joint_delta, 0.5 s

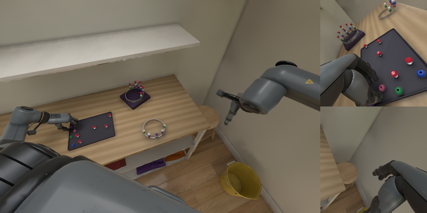R joints 70 70 -65 118 -125 81 -98, 520 -144 1073, 0 0 -100, 96 -28 0, 96, tips 17 -13 122, 29 106 123, 6 107 125, -18 107 121. L joints -12 52 29 35 -87 80 68, 268 672 827, -2 0 -100, -81 58 1, 22, tips 17 -27 124, 25 -66 125, 6 -66 125, -13 -40 66. Torso joints 752. Camera 121 28 1501, 58 23 -78, 36 -93 0

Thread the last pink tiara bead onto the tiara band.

L503495496497499494496499t500501500i500500500m500500500r500500500
